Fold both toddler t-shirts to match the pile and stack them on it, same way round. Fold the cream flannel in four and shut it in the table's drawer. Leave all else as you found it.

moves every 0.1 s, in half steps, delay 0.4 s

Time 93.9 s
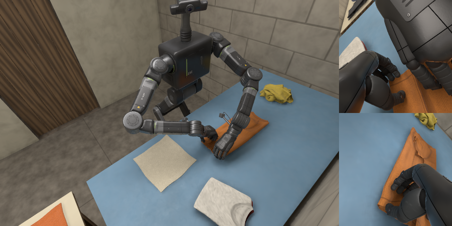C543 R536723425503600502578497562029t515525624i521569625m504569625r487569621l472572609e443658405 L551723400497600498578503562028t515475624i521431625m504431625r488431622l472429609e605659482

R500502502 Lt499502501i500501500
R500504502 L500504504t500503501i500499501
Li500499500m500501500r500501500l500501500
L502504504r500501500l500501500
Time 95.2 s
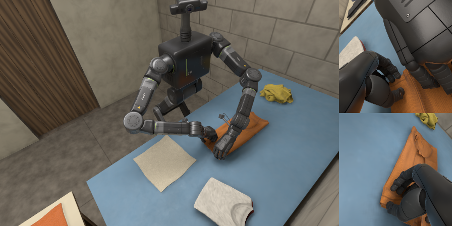C543 R536724425503600502578497562021t515531623i521566625m504567625r487565621l472566609e443658405 L550724400497600498578504562019t515469624i521435625m504435625r488440621l473438609e604660482

R506500508t500504499m500498500r500499500 L506502508t501491497i500505498m500504499r500502500l500502500
R506500508r500499500l500499500 L504502506i500504499
R506500508t500503500i500498500m500499500r500498500l500499500 L504502506t500498500
R506500508m500499501l500498500 L504502506t500498500
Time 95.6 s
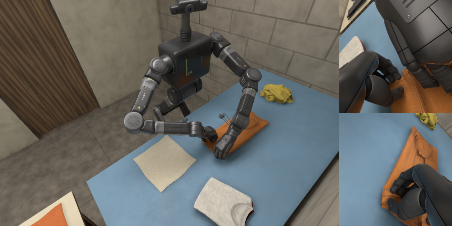C543 R537725425503600502578496562009t516538621i521561624m504563624r487562621l472564609e444659405 L551725400497600498578503562009t516463622i521439624m504437624r488440621l473438609e605660483

R508502508t500503500i500498500r500498500 L506502508t500497500i500503500r500501500l500501500
R508502508t500504500i500498500m500499501r500498500l500498500 L506502508m500502500
R506500506t500504499i500498500m500499500r500498500l500498500 L506502508t500497499i500504499r500502500l500502500
R504502506t500505498i500497499m500499500r500498500l500497500 Lt501496499i499505499m500503501
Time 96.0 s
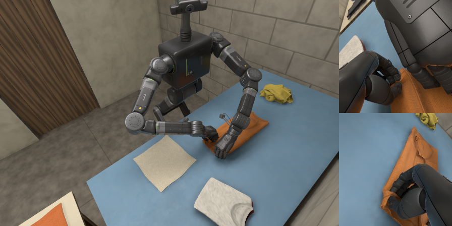C543 R538725426503600502578497562004t516541621i521558623m504561623r487560621l473562609e445659405 L552725401497600498578504562002t516458621i521442624m504440623r488442621l473440609e606660483

R502502504t500506498m500498500r500498500 L504504504r500502500
Lm500502500l500501500
Lt501494498i500506498m500503499r500502500l500502500
Ri500496499l500499500
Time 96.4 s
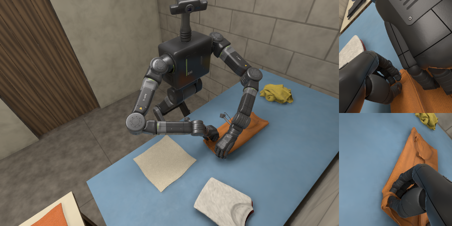C543 R539725427503600502578497562002t516541622i521557624m504559624r487557621l473560609e446660404 L552725401497600498578504562001t516458621i521442624m504441624r488443621l472442609e606660484

L504502504
Rr500499500 Lm500502500
hold
L502504502
Ll500501500
Lr500501500
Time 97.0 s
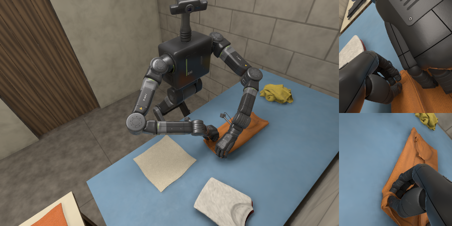C543 R540725427503600502578496562002t516541622i521557624m504558624r487555621l473557609e446660404 L553725402497600498578504562000t516458622i521443625m504443624r488446621l472444609e607660484

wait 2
R500498502 L502498504
R500490502 L504490504
R502482504 L504480504
R504474504t500506498i499496499m500498500 L504472504t501493498m500502499
R506468506 L504464506498502502500
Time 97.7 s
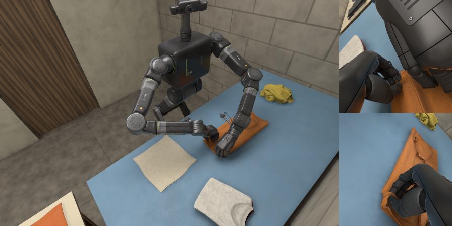C543 R540725427503600502578496562002t516541622i521557624m504558624r487555621l473557609e446660404 L552725402497600498578504562000t516458622i521443625m504443624r488447621l472445609e607660484

R508464508498500502500 L506462508i500506498
R510462510t500506498i500495499m500498499r500499500l500499500 L510458510498500502500
R514460512498500502500 L514458514498500502500
R516458515498500504500t501507498 L518456515498500504500m500503499
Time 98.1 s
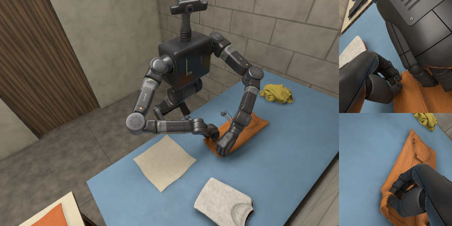C543 R540721427503600502578497562001t516542622i521557624m504557624r487555621l473557609e446659404 L553720402497600498579504562000t516458622i521443625m504444624r488447621l472445609e609658485

R521458517498500504500r500499500l500499500 L523454517498500504500i499507498
R525458519496502504500i500495498m500498499 L527454521498500504500e533478523
R527460521496502504500t500508497 L529456525496500504500r500501500l500501500e535480527
R529460525496500506500 L533458527496500506500t500492497e535484533
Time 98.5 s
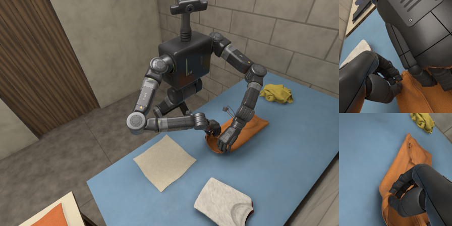C543 R543712430500600501578499562000t516542622i521557625m504557624r487554621l472556609e449657402 L556711404495600496579506561000t516457622i521443625m504444624r488447621l472445609e613655487

R533462527496500506500 L535460527496502506500
R535466527494500506500 L539464529496502506500
R535468527494500506500 L539466531494500506500
R533472527494500506500 L539470531494500506500
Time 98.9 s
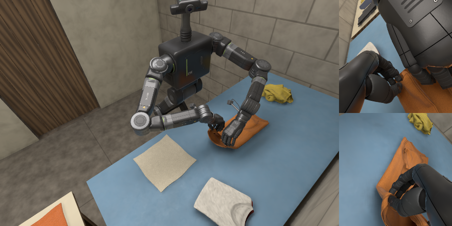C543 R548704433497600498579503562000t516542622i521557625m504557624r487553621l472555609e456656400 L562703408492599494578511561000t516458622i521443625m504444624r488448621l472446609e620652493

R533474527494502506500 L537472531496500506500
R533478527496502506500 L535478529496502506500
R531480525496500506500 L533480525496502506500
R525486521496500504500 L529484521496500506500
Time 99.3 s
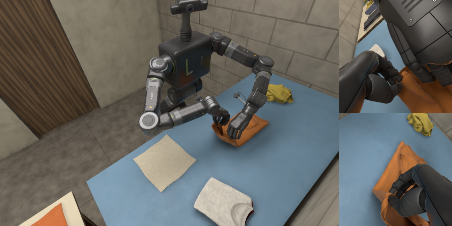C543 R554699437493600495579508561000t516542622i521557625m504557624r487553621l472555609e467655398 L569697413488599490578515560000t516458622i521443625m504444624r488448621l472446609e627651501

R521488517496500504500 L523486519
R514492514 L514492516498500502500
hold
L500498502
